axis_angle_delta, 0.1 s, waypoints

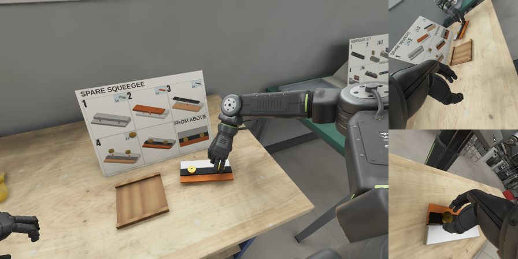R 428 -236 930, 0 1 -100, -68 73 0, 34, tips 13 16 105, 20 63 106, 5 63 105, -8 34 56, -18 33 50. L 343 270 1011, 0 0 -100, -57 82 0, 34, tips 12 -16 104, 20 -62 105, 5 -62 105, -8 -34 56, -18 -33 50. Base. Head -20 43. Camera 131 -28 1423, 69 -25 -68, -34 -94 0

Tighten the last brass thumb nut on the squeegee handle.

right position: 0.1 0.4 -0.7; rotation: -0.01 0.00 1.00 22.6; gripper: 3.4; thumb: 0.0 0.0 0.0; index: 0.0 0.0 0.0; middle: 0.0 0.0 0.1; ring: 0.0 0.0 -0.1; little: 0.0 0.0 0.0
left position: 0.0 0.1 0.0; rotation: -0.98 -0.15 -0.11 0.1; gripper: 3.4; thumb: 0.0 0.0 0.0; index: 0.0 0.1 0.0; middle: 0.0 0.0 0.0; ring: 0.0 0.0 0.0; little: -0.1 0.0 -0.1
base: 0.0 0.0 0.0
head: 0.7 0.1
